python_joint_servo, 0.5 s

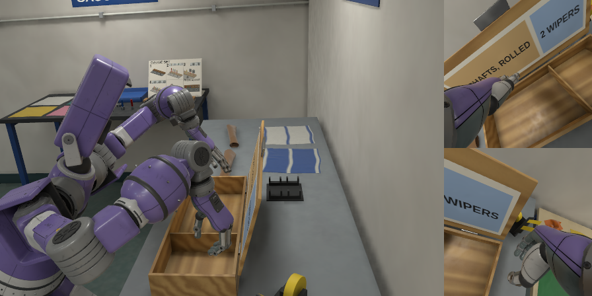R joints 139 50 -83 101 -86 104 -108, 486 -196 1072, -40 15 -91, 85 -31 -42, 34, tips 15 23 124, 21 71 126, 4 71 126, -13 72 121. L joints 152 60 -90 122 102 -97 62, 405 198 1083, -34 1 -94, -94 -1 34, 30, tips 55 -104 75, 27 -143 97, 4 -154 102, -17 -145 98. Torso joints 363. Base. Camera 623 -1011 1628, -10 93 -37, 99 8 -6
right.servo_j([2.435, 0.869, -1.457, 1.771, -1.493, 1.812, -1.890])
right.gripper.move(0.034)
right.move_thumb(0.015, 0.023, 0.124)
right.move_index(0.021, 0.071, 0.126)
right.move_middle(0.004, 0.071, 0.126)
right.move_ring(-0.013, 0.072, 0.121)
left.servo_j([2.661, 1.056, -1.577, 2.125, 1.778, -1.690, 1.079])
left.gripper.move(0.030)
left.move_thumb(0.055, -0.104, 0.075)
left.move_index(0.027, -0.143, 0.097)
left.move_middle(0.004, -0.154, 0.102)
left.move_ring(-0.017, -0.145, 0.098)
torso.move(0.363)
base.move(0.000, 0.000, 0.000)

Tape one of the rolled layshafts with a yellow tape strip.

right.servo_j([2.434, 0.867, -1.457, 1.768, -1.494, 1.812, -1.890])
right.move_thumb(0.015, 0.022, 0.124)
right.move_ring(-0.013, 0.071, 0.121)
left.servo_j([2.660, 1.056, -1.578, 2.123, 1.777, -1.690, 1.077])
left.move_index(0.027, -0.143, 0.096)
base.move(0.007, -0.043, 0.001)
